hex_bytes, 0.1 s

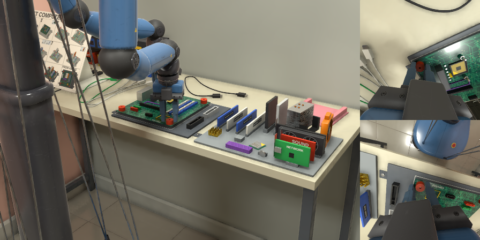R -50 627 1397, 0 100 0, -99 0 14, 29. L -102 629 1689, 0 100 0, 31 0 -95, 23. Base. Camera 1489, -1 42 91, 100 3 0

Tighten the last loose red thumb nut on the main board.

8038087F38027FE68FAFF80680A803800800955D38800800800
